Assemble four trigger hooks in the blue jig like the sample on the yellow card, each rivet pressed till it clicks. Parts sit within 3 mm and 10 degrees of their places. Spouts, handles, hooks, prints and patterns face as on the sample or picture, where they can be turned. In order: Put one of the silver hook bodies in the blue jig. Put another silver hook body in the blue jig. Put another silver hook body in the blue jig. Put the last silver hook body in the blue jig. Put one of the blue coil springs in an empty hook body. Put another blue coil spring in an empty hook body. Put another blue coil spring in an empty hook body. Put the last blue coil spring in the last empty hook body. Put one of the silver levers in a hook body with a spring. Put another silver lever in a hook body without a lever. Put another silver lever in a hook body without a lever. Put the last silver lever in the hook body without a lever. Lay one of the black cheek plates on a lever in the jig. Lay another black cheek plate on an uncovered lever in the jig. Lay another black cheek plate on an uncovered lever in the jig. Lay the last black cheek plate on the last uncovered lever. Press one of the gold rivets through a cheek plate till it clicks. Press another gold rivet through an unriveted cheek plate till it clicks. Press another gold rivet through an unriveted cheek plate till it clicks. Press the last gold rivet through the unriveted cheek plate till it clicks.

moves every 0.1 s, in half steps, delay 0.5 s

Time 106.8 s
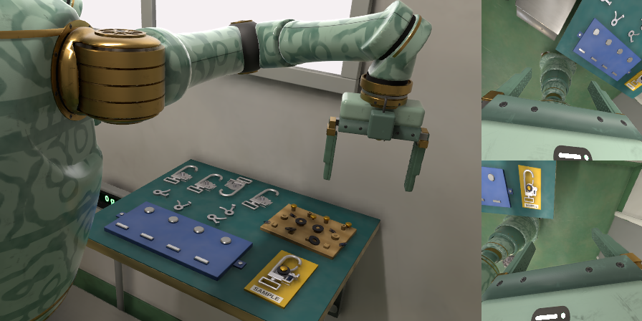C526 R552582407500600500598500478110e504544459 L418592478500600500598499478110e347534496

hold
R500498498
R501498496498502500500
R500496490496502499500
R501496484492504498500
R503492476488506498500 L498498498
R504490468486508497500
R506486462482510496500e513532488
R506482458478512496500e513540486
R507478455476514495500e513542486 L500500500
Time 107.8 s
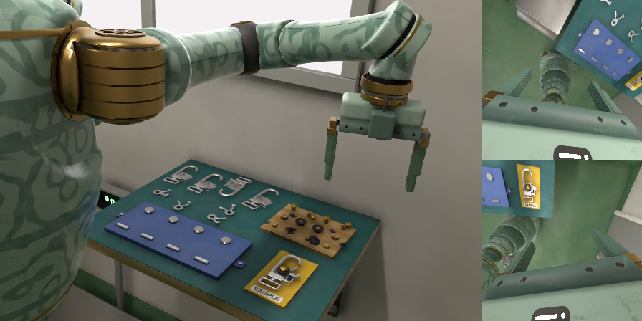C526 R552582406501600498597499477110e504545459 L418592479500600500598500478110e347534496

R506472450473514494500e516542481
R505466448469516492500e515546479
R505460448465516491500e515550475
R504452450464518488500e517554469
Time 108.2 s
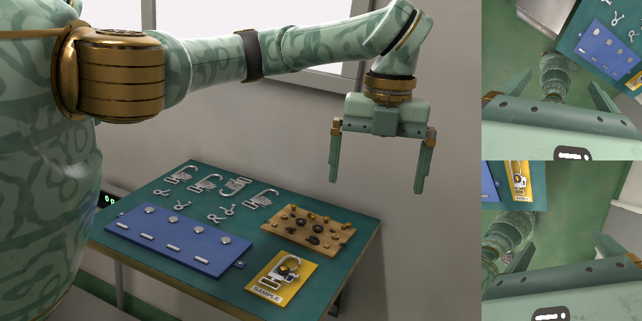C526 R553580400502599488596494472110e506549458 L418592478500600500598499478110e347534496

R504446452460518488500e518556463
R501438455456518485500e517558459
R500432461453518482500e517558455
R498424469451518480500e517558448
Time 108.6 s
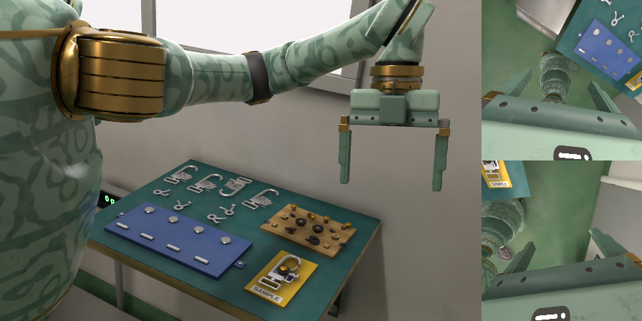C526 R554574390504595468592484464110e509558454 L418592478500600500598499478110e347534496

R496418479448516477500e518558440
R493414493444514476500e518556434
R492414509440514473500e514554429
R489416522439512469500e514548423
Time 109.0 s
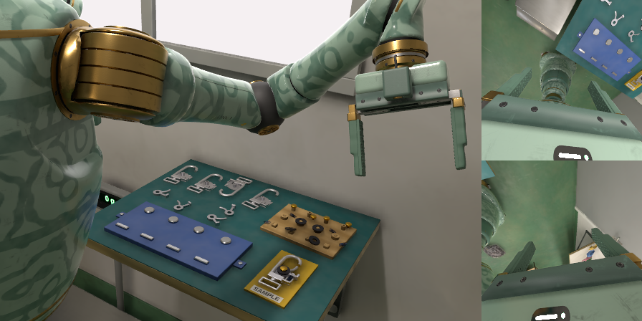C526 R555563380507581442584464460110e513570446 L418592478500600500598499478110e347534496

R486420538435508466500e515544417
R484428556433504466500e514538413
R483438572430498465500e513532409
R478454587428494463500e513524405
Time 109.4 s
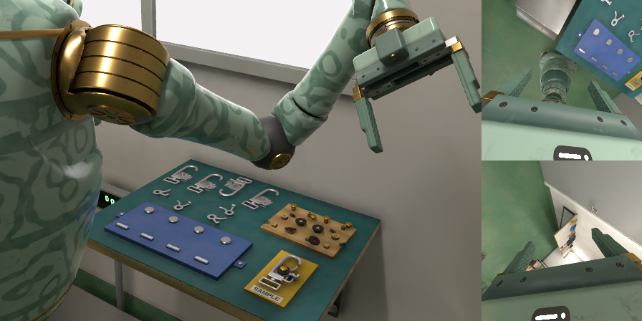C526 R554546376510552415571437470110e517581434 L418592478500600500598499478110e347534496

R465472599427492456500e511516406
R430492602434492435500e504512423
R389506594443496419500
R354506615434520433500
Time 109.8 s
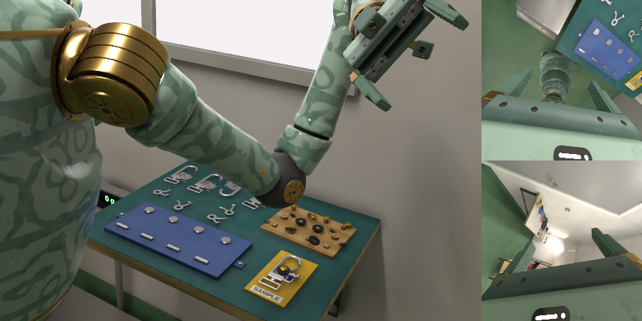C526 R552529385511505401551414501110e520590418 L418592478500600500598499478110e347534496

R355502650423558468500
R372520678421588488500
R397542685429596487500
R429540669439580488500
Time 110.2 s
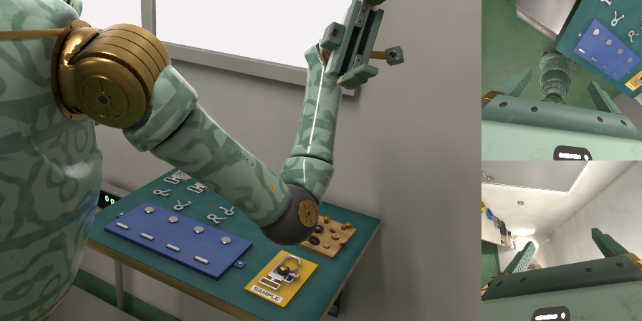C526 R543523405507452412519414548110e522594399 L418592478500600500598499478110e347534496

R464510646447554497500
R490482629451534508500
R505474626450522514500
R509482624446518515500
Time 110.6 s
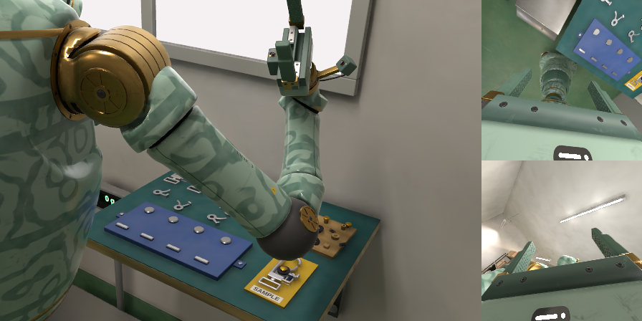C526 R514526435467418454519446582110e521596393 L418592479500600500598499478110e347534496

R509494624441514517500
R508508622440512516500
R506524620436508515500
R501540615434506513500
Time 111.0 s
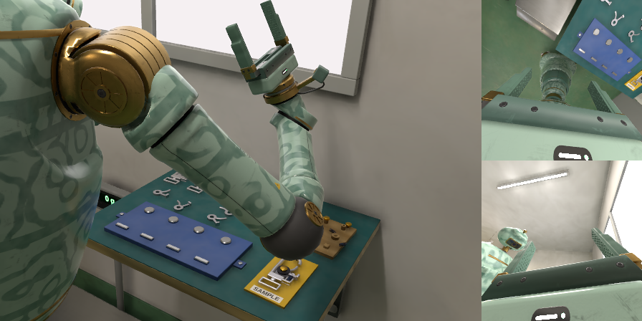C526 R504529467455411505553479582110e523594393 L418592478500600500598500478110e347534496

R495554603432502511500
R489568594431500510500
R482580580429498508500
R475590564429498506500
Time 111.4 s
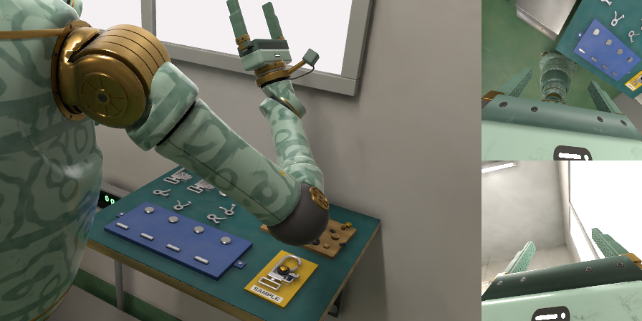C526 R505529493467417545561518577110e525591397 L418592478500600500598500478110e347534496

R470598547430496504500e509482514
R465602530430492502500e511480515
R463604511431490498500e511478515
R462606494432490494500e509480514
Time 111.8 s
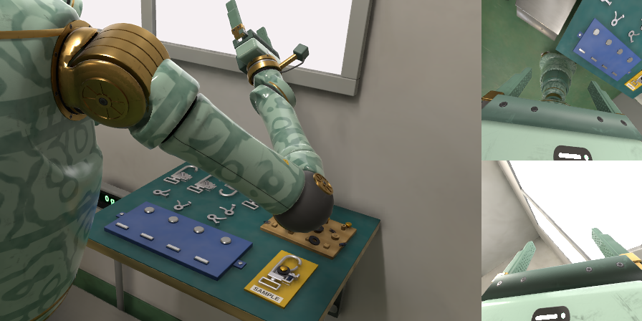C526 R505539513473441576560552561110e527588401 L418592478500600500598500478110e347534496

R464602478435488491500e509480514
R466594468440486484500e509480516
R468580465449478471500e505480524
R472560466460468457500e504480531
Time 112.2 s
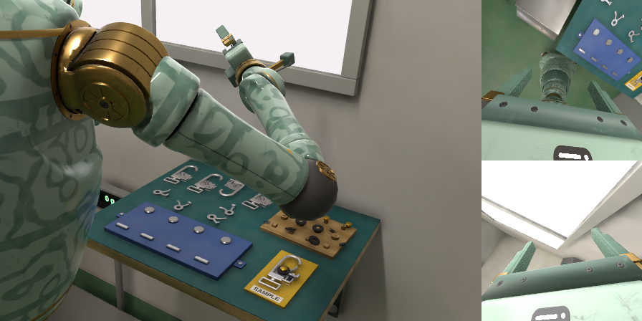C526 R498562526472490596556579525110e529584404 L418592478500600500598500478110e347534496

R475548464468456448500e503478537
R480538459472450447500e501478537
R486528456478446450500e499478535
R493520456479444455500e499476533
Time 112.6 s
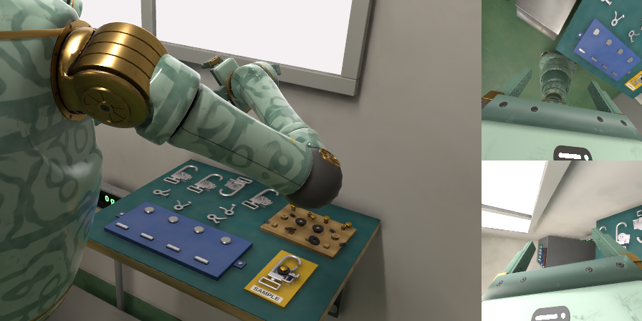C526 R491584522466536587561579491110e531581407 L418592478500600500598500478110e347534496

R499514457480444457500e499476533
R503508456482444460500e500476531
R506504458485444462500e500476529
R512498462486444467500e499476526
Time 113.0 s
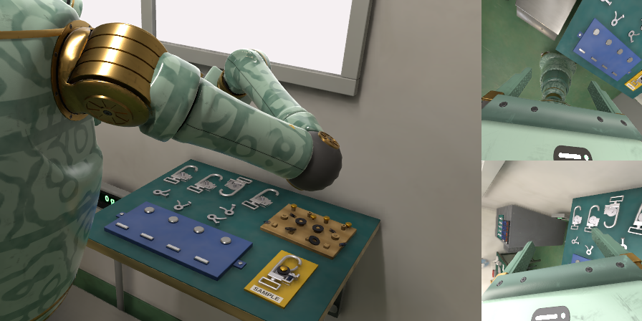C526 R486595515463568564586550496110e531577414 L418592479500600500598500478110e347534496

R515494464486446469500e497476524
R517490469487448473500e498478522
R518488473489452475500
R519488475490456478500
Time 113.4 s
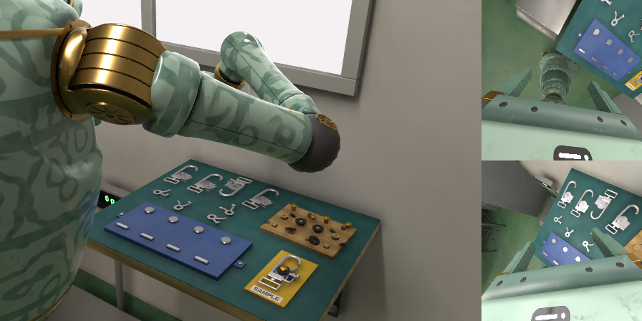C526 R486599505467586538593522529110e531572420 L418592478500600500598500478110e347534496

R521486480492458480500
R520486484493460482500
R517486487493464484500e498488512
R517488489495468485500e495490513
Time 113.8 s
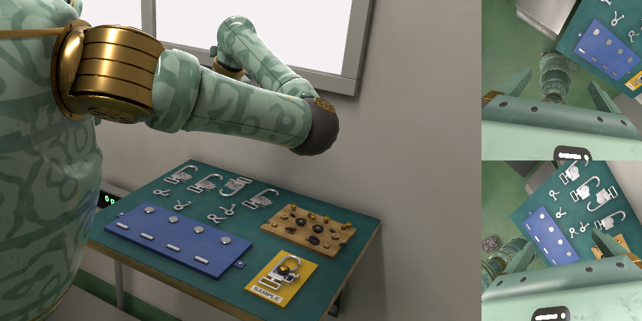C526 R489598498477596519578506563110e531567425 L418592478500600500598500478110e347534496

R514488491495474487500e498490510
R512488492496478491500
R511490494497482493500
R509494496497486493500
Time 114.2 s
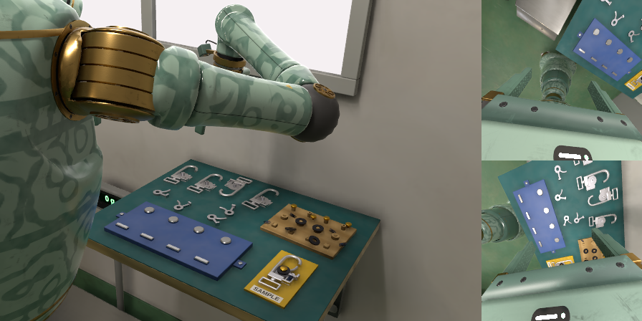C526 R493595493488599507555501584110e531562428 L418592478500600500598500478110e347534496

R505494497497490495500
R502496498498494498500
hold
hold
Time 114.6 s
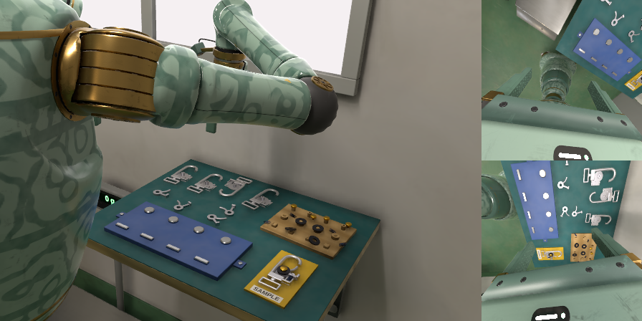C526 R496593492497600502536500593110e530560430 L418592478500600500598500478110e347534496

hold
R498504500 L500504498e498488500
R498516500e509490498 L500516500e502474498
R500532500e515490497 L500532500e506474499
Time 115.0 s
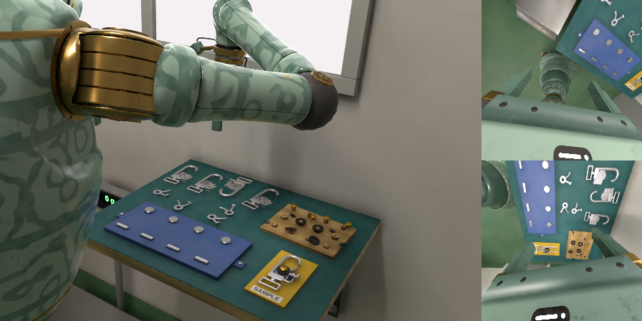C526 R498592491500600500529500596110e530559430 L418592478500600500598499478110e347534496

R502546502e515504497 L500548500e508486500
R500548502e512518500 L500548500498500500500e508498500
R500542500e510522502 L500542500e508506502
R500538498e510524502 L498536498e508510502
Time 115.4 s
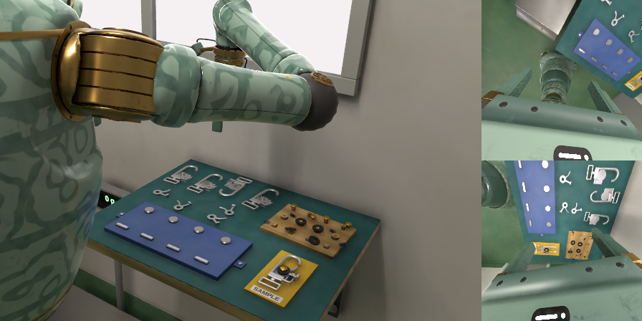C526 R498592491500600500528500596110e530559430 L418593478501600500598499478110e347533496

R498536498e509526504 L498538498e510510502
R498540498e509530504 L498542498e510510502
R500536500e509528504 L500536498e510506500
R500520500e507518504 L500522498e509496496
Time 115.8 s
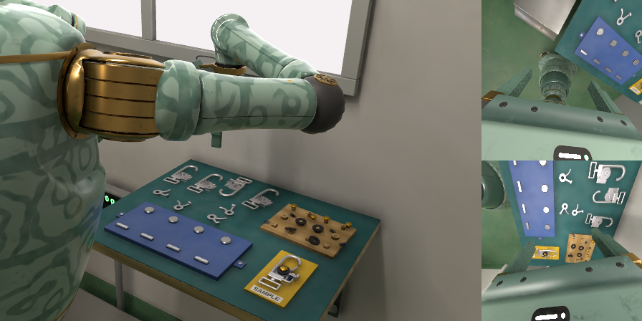C526 R498602492500600500529500596110e533560430 L418603479501600499598499478110e348530496

Re506504501 L498506498502498500500e507486493
Le501486494
L498498498500500500500
hold
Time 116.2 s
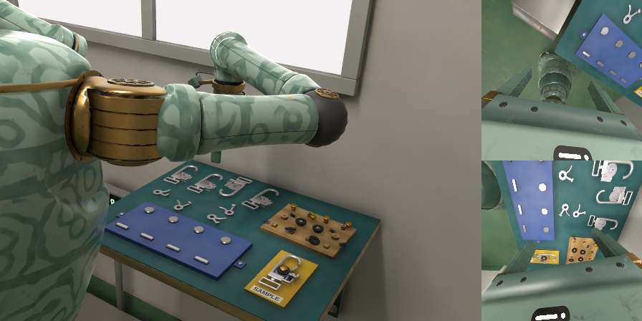C526 R498611491500600500529500596110e535565430 L418611479501600499597499478110e350532496

hold
R496508509500492498460 L490500498
R493520525500480498460 L480500496
R488538549500462498463 L472500496
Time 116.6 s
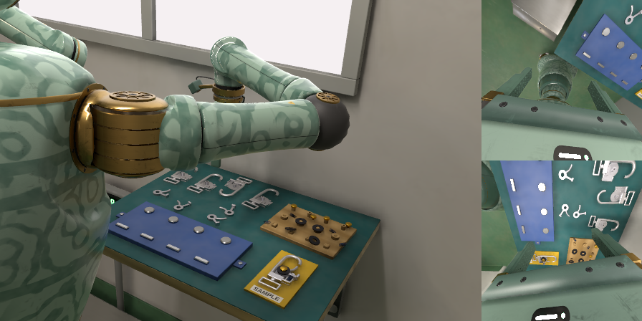C526 R498612491500600500529500596110e536567431 L418613478501600500598499478110e352531495

R484554568501448496500 L468500496
R482564580501440494500 L466500495
R481566584503438495500 L466500495
R481566584503438495500 L466500495
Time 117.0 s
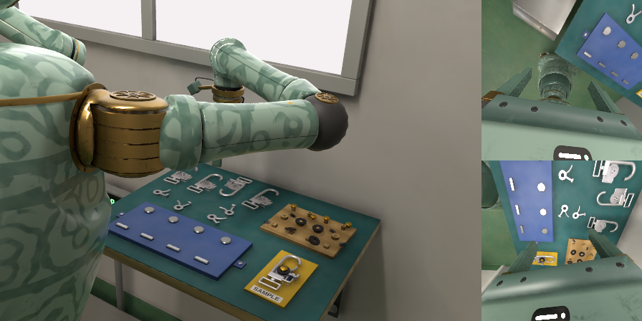C526 R497614493501600500525500597084e536568432 L416613478501600500598499478110e351531495

R480568586505436495500 L466498495
R480568586505436495500 L466500495
R480566586505436495500 L464500495
R481558582507438495500 L466500495
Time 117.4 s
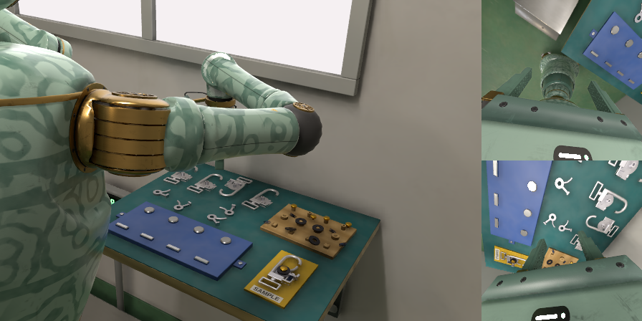C526 R494625508503600500487501599062e528576443 L410613477501600500598499478110e345530495

R482550576507442497500 L470498496
R486542556507456497500 L478500496
R492536537505470497500 L484500497
R498528518504486499500
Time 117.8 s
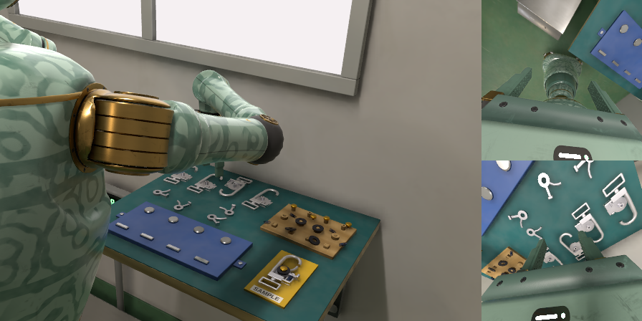C526 R490639526506600503444501583062e513586455 L403613476501600500598499478110e338530494

R500518508
R500510502
R500502500
hold
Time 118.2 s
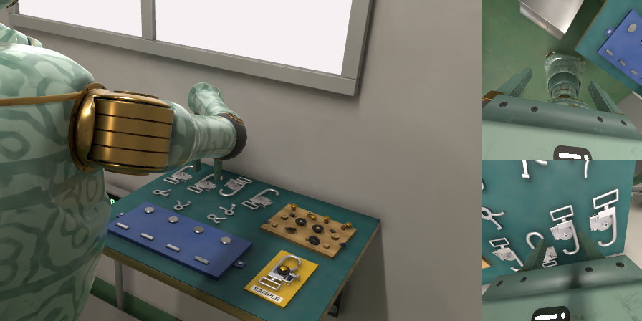C526 R487650540505600507418501557062e497589464 L397613476501600500598499478110e332530493

hold
hold
hold
R501510496498498500500
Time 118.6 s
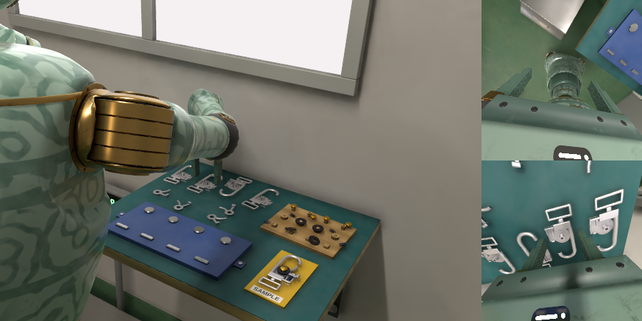C526 R486653541505600508416500554062e493590465 L397613476501600500598499478110e331530493

R503520495496498499500
R501520496
R500512500
hold
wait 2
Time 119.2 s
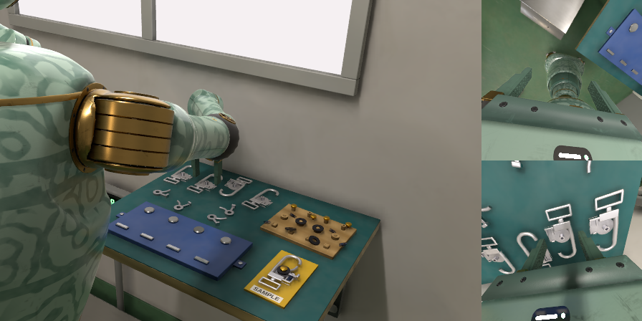C526 R487654541505600508415500553062e493591465 L397613476501600500598499478110e331530493

R500500500500500500481
hold
hold
R498498498
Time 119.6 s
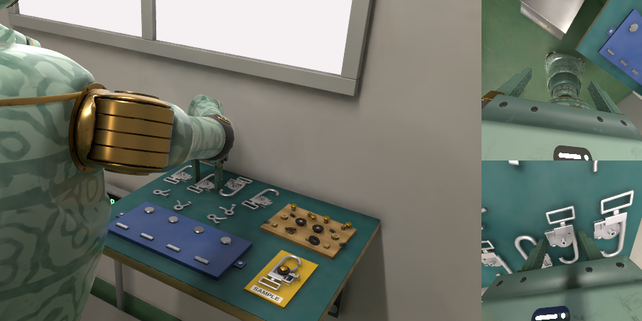C526 R487657541506600507415501553062e490591466 L397613476501600500598499478110e331530493

hold
R500498498500500500491
hold
R500498500
hold
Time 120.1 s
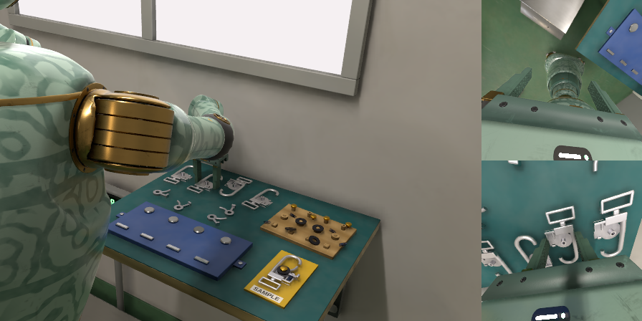C526 R487657541505600507415501553051e490591466 L397613476501600499598499478110e331530493

hold
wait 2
R500496498
hold
hold
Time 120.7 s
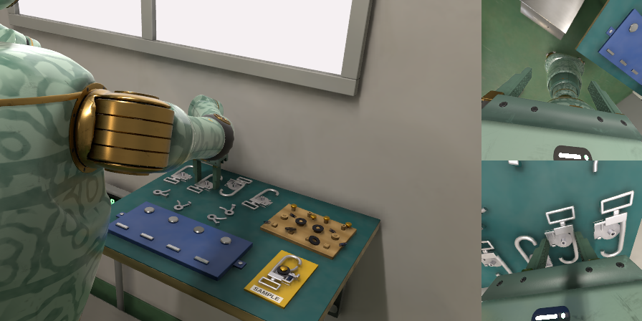C526 R487657541505600507415501553051e490591466 L397613476501600499598499478110e331530493

hold
R498484500
R496468497
R490452488
R481446472
R463452450e557504471
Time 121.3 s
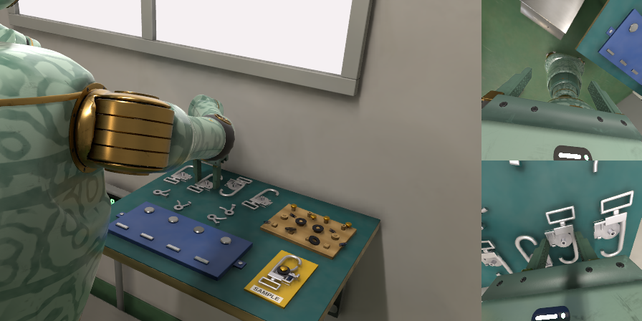C526 R487657541505600507415501553051e491591466 L397613476501600499598499478110e331530493

R447468428e558508465
R438486414498498502500
R435496409
R433500409
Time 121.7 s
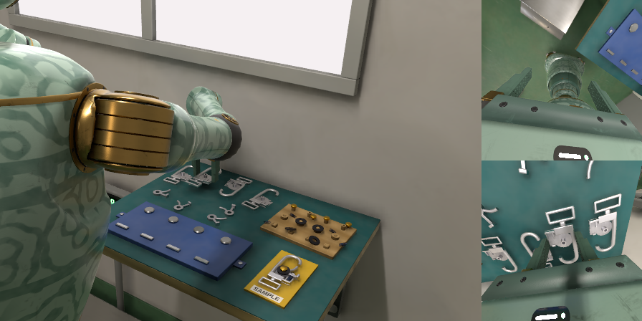C526 R485650539506600507415501553051e494590465 L397613476501600499598499478110e331530493

R433502411
R433500411498498502500
R433502409
R433508411
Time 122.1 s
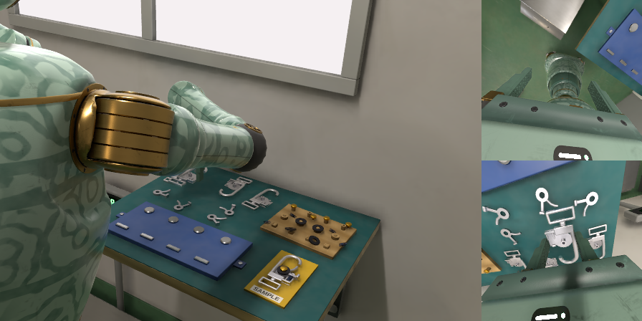C526 R475644524506600508415501553051e506592458 L397613476501600499598499478110e331530493

R439516418
R454524437
R470530459
R486528481
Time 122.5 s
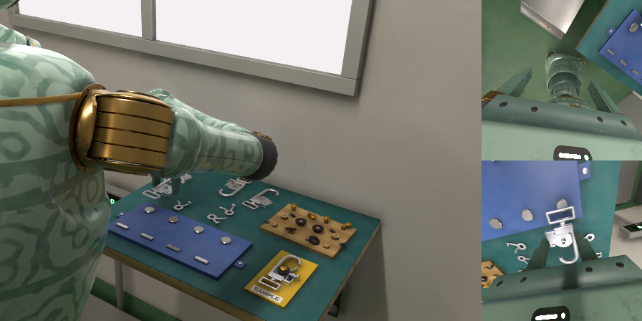C526 R461644505505600508414500552051e511594453 L397613476501600499598499478110e331530493

R494522491
R498510498
R498502500500498500500
hold
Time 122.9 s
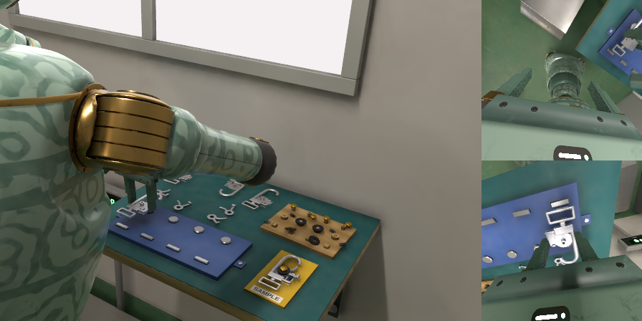C526 R450648491505600507414500552051e511597452 L396613476501600499598499478110e331530493

hold
hold
R500502498
hold
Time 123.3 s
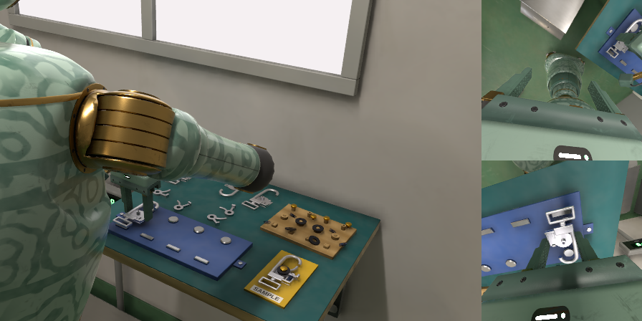C526 R449652489504600507414500552051e510600450 L397613476501600499598499478110e331530493

R500502500
R498502500
R498504500
R500506500500498498500
R500508500
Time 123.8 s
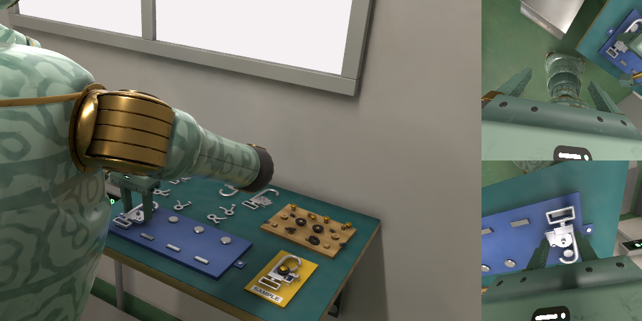C526 R449653489504600507414500551051e510600450 L397613476501600499598499478110e331530493

R500508498500500500500
R500504498
hold
hold
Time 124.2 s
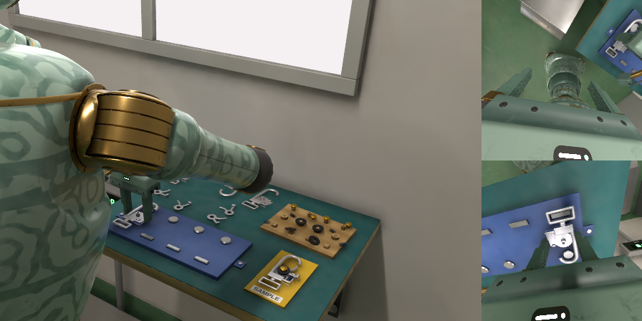C526 R449654489505600507414500551051e509600450 L397613476501600499598499478110e331530493

R500502500500500500510
R500502500500500500508
hold
hold
R498492498
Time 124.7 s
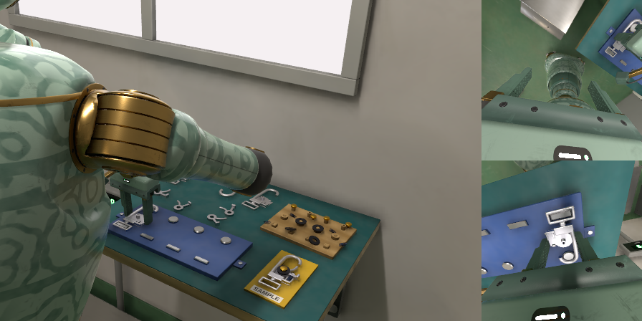C526 R449655489505600507414501551051e509601450 L396613476501600500598499478110e331530493

R498480498
R508468502
R521460508e514480501
R541464517500502500503
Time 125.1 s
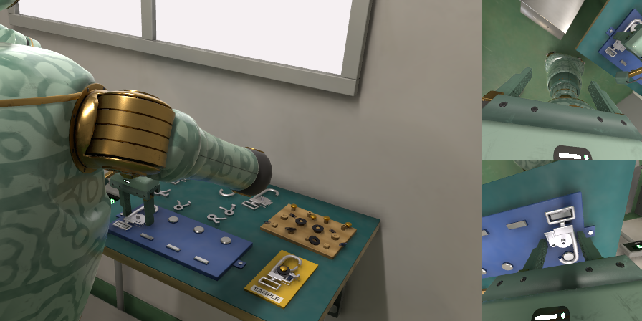C526 R449655489505600507414501551059e509601450 L397613476501600499598499478110e331530493

R566472528502504498500
R585484536503504496500
R594492540503504496500
R594498540504506499500
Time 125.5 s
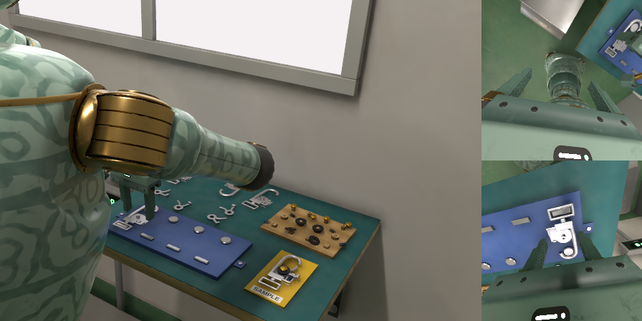C526 R450651489505600507414501551059e510599451 L396613476501600500598499478110e331530493

R594498538504506499500
R596498538505504497500
R598498541505504497500
R596500540505504497500
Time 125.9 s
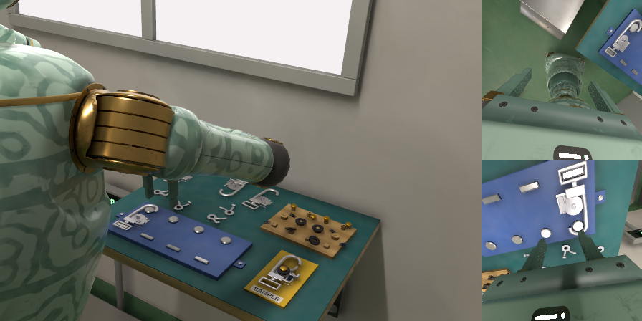C526 R464646496506599508415501553062e517595447 L397613476501600499598499478110e331530493

R594498540503506496500
R596498540505506497500
R594498540505504497500
R594502540505504497500
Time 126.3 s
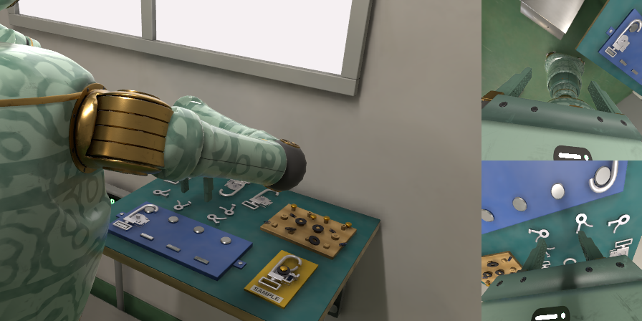C526 R485645504508599511417501556062e523593441 L397613476501600500598499478110e331530493

R590506539505504497500
R575518532505504497500
R552528523
R528530514
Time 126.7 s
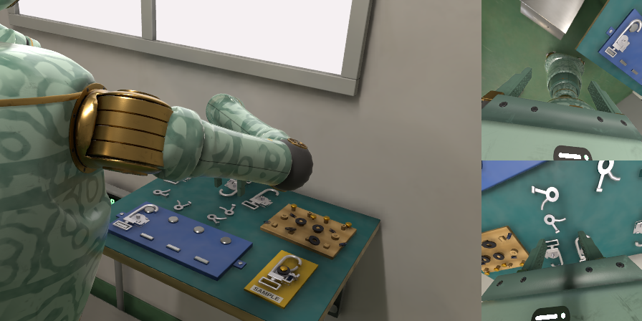C526 R505645513510599512419501559062e526591439 L396613476501600500598499478110e331530493

R509524506
R500514502
hold
hold
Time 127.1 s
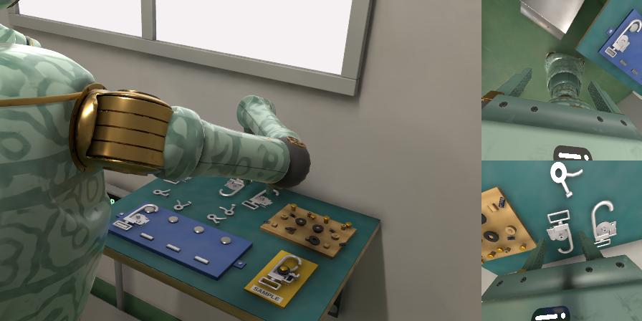C526 R522648520512598514421501561062e525591440 L397613476501600500598499478110e331530493

hold
R500510498500502500500
R500522500
R498522500
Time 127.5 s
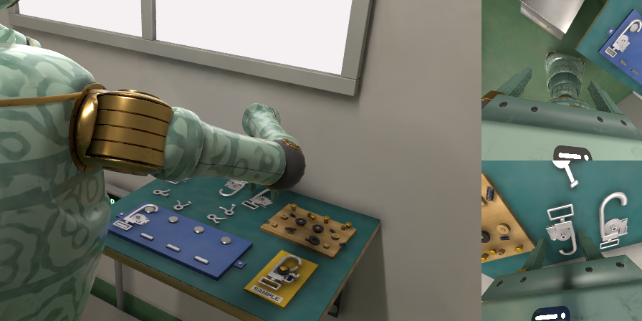C526 R525653522512598515421501561062e523593442 L397613476501600500598499478110e331530493

R498514500
hold
hold
hold
R500500500500500500481
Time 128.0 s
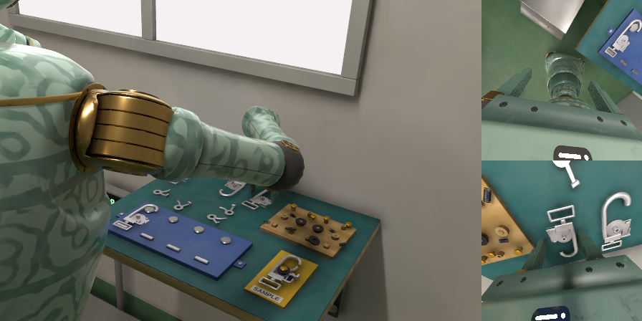C526 R525655522512598514421501562062e522594442 L397613476501600500598499478110e331530493

hold
hold
hold
hold
hold
